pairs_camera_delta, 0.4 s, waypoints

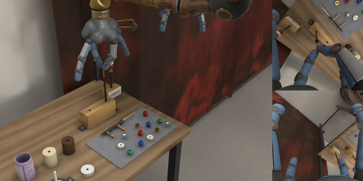R 184 -287 1488, 0 84 55, -73 37 -57, 195, tips 0 -110 179, 109 0 179, 0 109 179, -109 0 179. L -117 -92 1291, -1 84 55, 74 37 -56, 0, tips 0 9 178, 120 0 176, 0 -10 178, -116 0 177. Camera 852, 0 -84 -55

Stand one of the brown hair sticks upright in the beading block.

R: position x=+0 y=+0 z=+0 rotation rx=+0.1 ry=+0.0 rz=+0.0 | L: position x=+1 y=+12 z=+11 rotation rx=-0.1 ry=+0.0 rz=+0.2 thumb thumb_x=+0 thumb_y=-5 thumb_z=-3 index index_x=+0 index_y=+0 index_z=+0 middle middle_x=+0 middle_y=+8 middle_z=-4 ring ring_x=+0 ring_y=+0 ring_z=+0
